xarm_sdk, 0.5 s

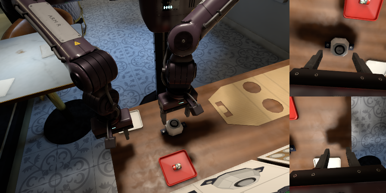R 500 -260 63, 0 0 -100, 24 -97 0, 42. L 445 -60 72, 0 0 -100, 25 -97 0, 78. Base. Camera 755 -147 544, -67 -2 -75, 6 99 -9
right.set_servo_cartesian([500.4, -260.3, 62.6, 179.9, 0.3, 14.0])
right.set_gripper_position(324)
left.set_servo_cartesian([444.9, -59.9, 71.5, 180.0, -0.3, 14.5])
left.set_gripper_position(603)
base.move(0.0, 0.0, 0.0)

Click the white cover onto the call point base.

right.set_servo_cartesian([500.5, -260.2, 62.5, 179.9, 0.3, 14.0])
left.set_servo_cartesian([393.3, 16.3, 82.6, 180.2, -0.1, 14.5])
